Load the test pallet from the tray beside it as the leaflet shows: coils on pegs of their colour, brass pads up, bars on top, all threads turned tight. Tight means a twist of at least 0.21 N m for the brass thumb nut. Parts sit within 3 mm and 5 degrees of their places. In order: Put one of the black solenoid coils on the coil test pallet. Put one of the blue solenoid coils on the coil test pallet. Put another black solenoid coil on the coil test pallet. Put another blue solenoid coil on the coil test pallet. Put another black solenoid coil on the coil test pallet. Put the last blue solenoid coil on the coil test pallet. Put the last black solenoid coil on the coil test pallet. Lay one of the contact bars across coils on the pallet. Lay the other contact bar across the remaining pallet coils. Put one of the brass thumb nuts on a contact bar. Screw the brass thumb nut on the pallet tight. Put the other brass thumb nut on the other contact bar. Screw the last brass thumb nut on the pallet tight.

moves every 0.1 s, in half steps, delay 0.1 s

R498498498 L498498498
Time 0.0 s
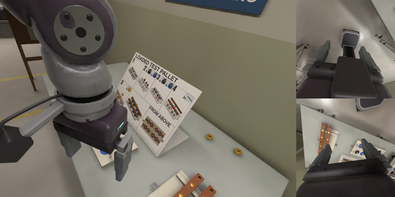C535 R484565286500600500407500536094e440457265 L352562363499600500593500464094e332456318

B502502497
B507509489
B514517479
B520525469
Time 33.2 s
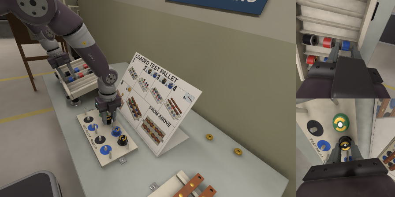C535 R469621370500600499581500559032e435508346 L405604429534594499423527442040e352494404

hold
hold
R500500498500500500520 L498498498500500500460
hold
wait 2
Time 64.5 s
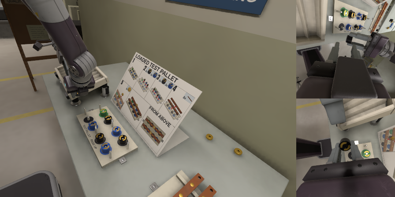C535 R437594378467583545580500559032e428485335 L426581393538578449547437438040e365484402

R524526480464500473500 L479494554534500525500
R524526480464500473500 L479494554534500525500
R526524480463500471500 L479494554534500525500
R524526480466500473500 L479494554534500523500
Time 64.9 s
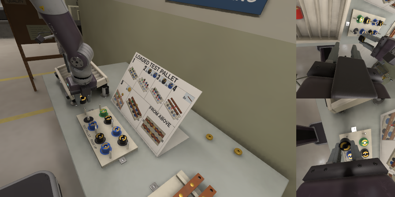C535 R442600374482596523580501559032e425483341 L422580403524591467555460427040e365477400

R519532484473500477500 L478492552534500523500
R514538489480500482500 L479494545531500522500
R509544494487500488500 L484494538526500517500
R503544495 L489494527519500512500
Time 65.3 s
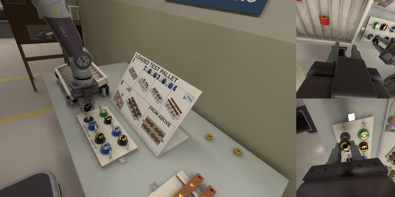C535 R447608371499600502580500559032e424487348 L417579415506600492559490420040e367475399

R499532496498500498500 L491496516512500510500
R498518498 L493498508
L497498503502500502500
hold
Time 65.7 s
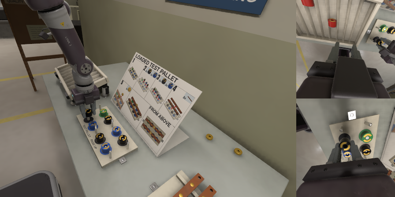C535 R447614371500600500580500559032e425494351 L416578419500600499560499420040e368475398

R498498498
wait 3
R498500498
R495502497
R495502495
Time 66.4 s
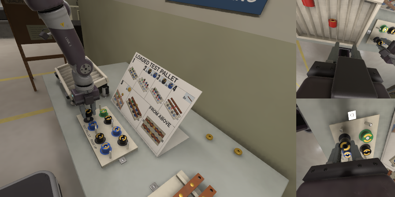C535 R447615371500600500580500559032e425494351 L416578419500600500560500420040e368475398

R497504497
R500506498
R498506500
R498506500
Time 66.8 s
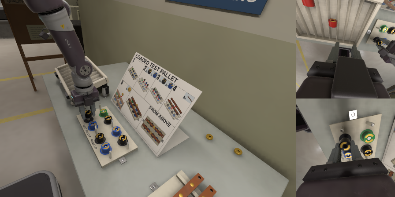C535 R447616370500600500580500559032e425495351 L416578419500600500560500420040e368475398

R498508498
R500508498
R500508498
R500510498500500498500
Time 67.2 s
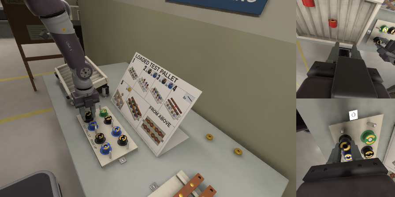C535 R447618370500600500580500559032e426497351 L416578419500600500560500420040e368475398

R500510498
R498508498
R500508498
hold
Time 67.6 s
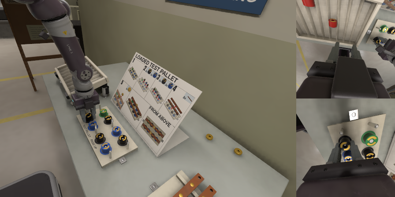C535 R447621370500600500581500559032e426499352 L416578419500600500560500420040e368475398

hold
R500500498500500500511
hold
R498498498
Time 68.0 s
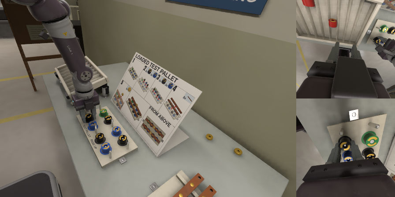C535 R447621370500600500580500559034e426499352 L416578419500600500560500420040e368475398

R498486498 L488496513
R498472498 L474494530
R500452498500496500500 L456492554
R505436493500492500500 L442490574
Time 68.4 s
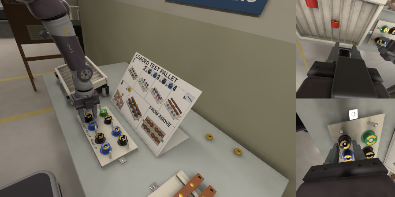C535 R447619370500600500580500559043e426497351 L414578422500600500560500420040e366474400

R524436477500474500500 L444488573502500502500
R545446460500454500500 L454490561
R564462443500436500500 L470494539
R575474431498424500500 L484496520
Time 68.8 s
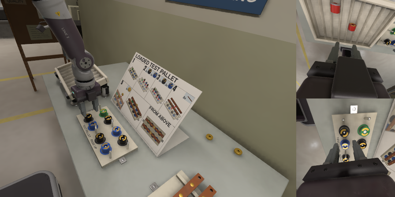C535 R451607367501600500571499570043e426487345 L404576436500600500560500420040e360472407

R570482436498430500500 L493496508
R556486447500442500500 L497498503
R535488464500462500500
R520492479498478500500
